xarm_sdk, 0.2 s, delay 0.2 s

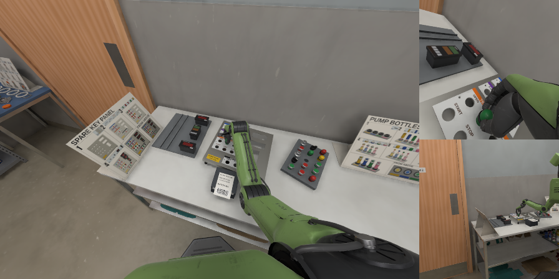R 646 -168 93, 0 0 -100, 100 -4 0, 16, tips 15 30 124, 24 60 125, 6 61 125, -10 43 55. Base. Camera 127 -8 721, 64 -7 -76, -10 -99 0
arm.set_servo_cartesian([646.0, -167.9, 93.1, 180.0, 0.0, 87.9])
arm.set_gripper_position(143)
arm.move_thumb(14.7, 29.5, 124.0)
arm.move_index(24.0, 60.3, 125.5)
arm.move_middle(5.8, 60.9, 124.9)
arm.move_ring(-10.0, 42.9, 55.5)
base.move(0.0, 0.0, 0.0)

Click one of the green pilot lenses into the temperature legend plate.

arm.set_servo_cartesian([646.3, -168.2, 82.0, 179.9, 0.1, 87.8])
arm.set_gripper_position(12)
arm.move_thumb(16.7, 42.9, 120.1)
arm.move_index(22.1, 50.7, 122.0)
arm.move_middle(6.0, 56.7, 123.3)
arm.move_ring(-10.0, 42.8, 55.7)
